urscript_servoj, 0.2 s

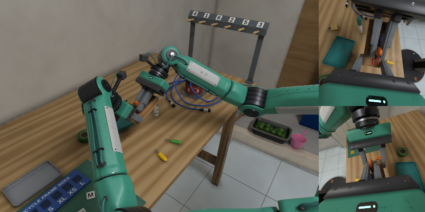R joints 61 -2 -35 68 -108 85 -44, 694 134 189, -2 76 -64, 100 2 -1, 12. L joints 59 28 -37 78 86 -92 127, 702 148 150, 2 -65 -76, -100 -2 -1, 49. Torso joints 579. Camera 181 558 648, 57 -59 -57, -72 -70 0
servoj([1.0670, -0.0328, -0.6172, 1.1834, -1.8864, 1.4757, -0.7648]) # right
rq_move(228) # right
servoj([1.0236, 0.4870, -0.6452, 1.3595, 1.4975, -1.6080, 2.2204]) # left
rq_move(140) # left
set_torso([0.579])

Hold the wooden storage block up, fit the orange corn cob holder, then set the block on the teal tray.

servoj([1.0878, -0.0432, -0.6177, 1.1749, -1.8832, 1.4804, -0.7500]) # right
rq_move(254) # right
servoj([1.0229, 0.4875, -0.6435, 1.3598, 1.4984, -1.6065, 2.2210]) # left
rq_move(163) # left
